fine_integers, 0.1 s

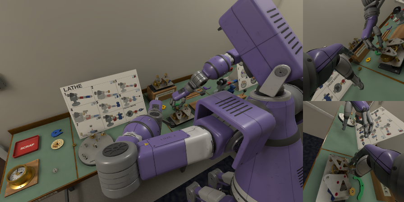R 430 64 76, 0 -1 -100, 38 93 -1, 8, tips 15 35 124, 24 59 125, 5 58 125, -10 42 56. L 419 216 119, 42 -19 -89, -74 49 -45, 96, tips 15 12 123, 24 -105 124, 6 -106 125, -10 -40 66. Base. Camera -74 507 713, 66 -34 -67, -46 -89 0
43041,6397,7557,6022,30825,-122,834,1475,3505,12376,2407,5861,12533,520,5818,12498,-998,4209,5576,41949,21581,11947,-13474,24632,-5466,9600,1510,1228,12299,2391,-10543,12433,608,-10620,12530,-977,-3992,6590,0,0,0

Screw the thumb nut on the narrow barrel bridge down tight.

42980,6476,7600,10084,29767,-114,0,1744,5041,11837,2216,4968,12219,600,5112,12184,-994,4173,5646,41931,21565,11952,-13473,24631,-5464,9600,1501,1196,12309,2354,-10556,12428,546,-10622,12529,-979,-3992,6581,6,2,1
